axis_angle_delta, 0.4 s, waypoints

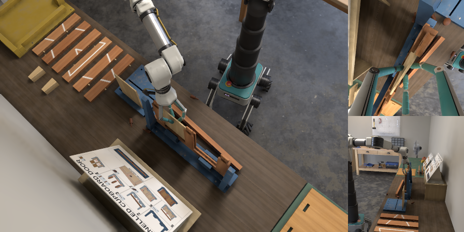R 676 -112 1054, 15 23 -96, -95 30 -8, 21, tips 0 -12 201, 18 8 199, -17 9 199. Base. Camera 1042 177 2255, -29 -23 -93, -45 89 -8

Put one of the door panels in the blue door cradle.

position: -0.1 0.0 -0.6; rotation: -0.07 -0.61 0.79 0.1; gripper: 0.6; thumb: 0.0 0.7 -0.3; index: -0.1 -0.3 -0.1; middle: 0.1 -0.3 -0.1
